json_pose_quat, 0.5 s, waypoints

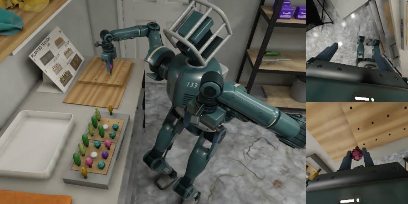R 151 -541 156, 0 -1 -100, -87 -49 0, 32. L 320 260 352, 0 0 -100, 0 -100 0, 110. Base. Camera 812 531 960, -52 -54 -66, -73 68 2
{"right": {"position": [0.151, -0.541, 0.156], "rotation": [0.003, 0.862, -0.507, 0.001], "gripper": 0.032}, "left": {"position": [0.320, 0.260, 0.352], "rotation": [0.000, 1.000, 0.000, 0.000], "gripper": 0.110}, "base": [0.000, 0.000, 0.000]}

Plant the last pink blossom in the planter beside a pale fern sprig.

{"right": {"position": [0.273, -0.391, 0.177], "rotation": [0.002, 0.953, -0.304, 0.001], "gripper": 0.000}, "left": {"position": [0.320, 0.259, 0.352]}}
